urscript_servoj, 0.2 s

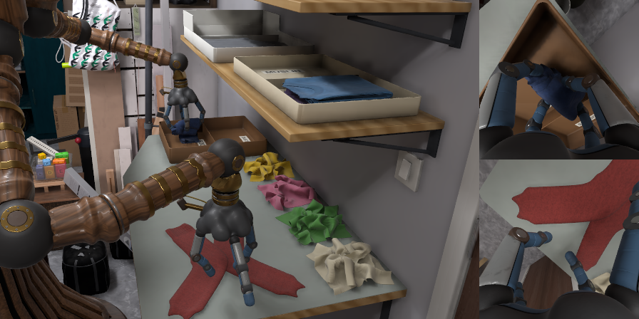R joints 82 59 -96 113 59 -97 21, 549 -428 888, 0 0 -100, 98 18 0, 45, tips 0 -33 179, 146 0 157, 0 32 179, -146 0 157. L joints 86 78 -107 97 74 -70 -71, 571 609 872, 9 0 -100, -5 100 0, 26, tips 0 20 179, 55 0 179, 0 -25 179, -55 0 179. Torso joints 401. Camera 379 -1274 1552, 21 89 -41, 98 -22 3
servoj([1.4306, 1.0246, -1.6766, 1.9783, 1.0259, -1.6909, 0.3625]) # right
rq_move(196) # right
set_thumb([0.000, -0.033, 0.179]) # right
set_index([0.146, 0.000, 0.157]) # right
set_middle([0.000, 0.032, 0.179]) # right
set_ring([-0.146, 0.000, 0.157]) # right
servoj([1.5018, 1.3592, -1.8702, 1.6982, 1.2882, -1.2200, -1.2468]) # left
rq_move(221) # left
set_thumb([0.000, 0.020, 0.179]) # left
set_index([0.055, 0.000, 0.179]) # left
set_middle([0.000, -0.025, 0.179]) # left
set_ring([-0.055, 0.000, 0.179]) # left
set_torso([0.401])

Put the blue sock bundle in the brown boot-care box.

servoj([1.4314, 1.0251, -1.6755, 1.9801, 1.0272, -1.6922, 0.3630]) # right
set_middle([0.000, 0.033, 0.179]) # right
set_ring([-0.146, 0.000, 0.158]) # right
servoj([1.4628, 1.3480, -1.8942, 1.6370, 1.3004, -1.2264, -1.2632]) # left
rq_move(223) # left
set_middle([0.000, -0.024, 0.179]) # left
set_torso([0.400])
